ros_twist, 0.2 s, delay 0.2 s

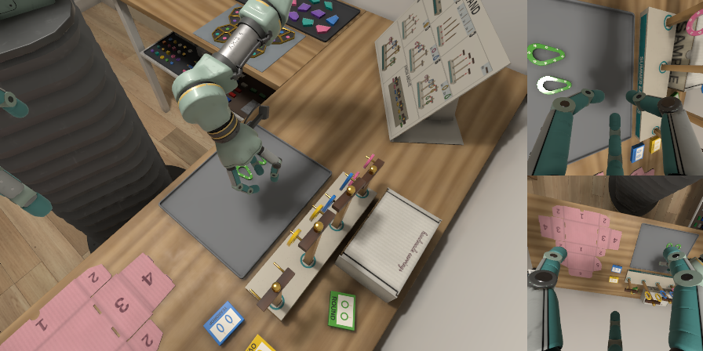R 452 23 436, 0 0 -100, 0 100 0, 142, tips 0 -82 147, 71 41 147, -71 41 147. L 427 345 99, 33 28 -90, 57 70 42, 37, tips 0 27 146, 23 -13 147, -22 -13 146. Base. Camera 742 191 690, -46 23 -86, 50 87 -3

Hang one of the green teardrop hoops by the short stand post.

right_twist: {linear: {x: 0.000, y: 0.000, z: 0.000}, angular: {x: 0.00, y: 0.00, z: 0.00}}
right_gripper: {position: 0.142}
right_thumb: {thumb_x: 0.000, thumb_y: 0.000, thumb_z: 0.000}
right_index: {index_x: 0.000, index_y: 0.000, index_z: 0.000}
right_middle: {middle_x: 0.000, middle_y: 0.000, middle_z: 0.000}
left_twist: {linear: {x: -0.121, y: -0.010, z: -0.026}, angular: {x: -0.38, y: 0.32, z: 0.42}}
left_gripper: {position: 0.036}
left_thumb: {thumb_x: 0.000, thumb_y: 0.000, thumb_z: 0.000}
left_index: {index_x: 0.000, index_y: 0.000, index_z: 0.000}
left_middle: {middle_x: 0.000, middle_y: 0.000, middle_z: 0.000}
cmd_vel: {linear: {x: 0.000, y: 0.000}, angular: {z: 0.00}}
